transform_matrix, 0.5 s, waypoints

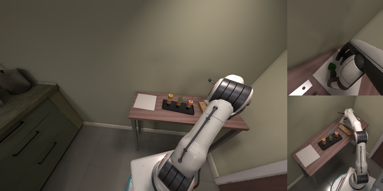R 490 -640 35, 9 4 -99, 20 -98 -2, 26, tips 24 34 155, 24 99 156, 9 62 105, -14 57 94, -30 55 85. Base. Camera 22 136 683, 71 -15 -69, -21 -98 0
matrix: 0.976 0.199 0.093 0.490 0.196 -0.980 0.037 -0.640 0.098 -0.018 -0.995 0.035; gripper: 0.026; thumb: 0.024 0.034 0.155; index: 0.024 0.099 0.156; middle: 0.009 0.062 0.105; ring: -0.014 0.057 0.094; little: -0.030 0.055 0.085
base: 0.000 0.000 0.000

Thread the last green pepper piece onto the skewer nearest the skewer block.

matrix: 0.979 0.182 0.089 0.491 0.181 -0.983 0.020 -0.646 0.091 -0.003 -0.996 0.032; thumb: 0.023 0.033 0.154; index: 0.024 0.099 0.157; middle: 0.009 0.062 0.106
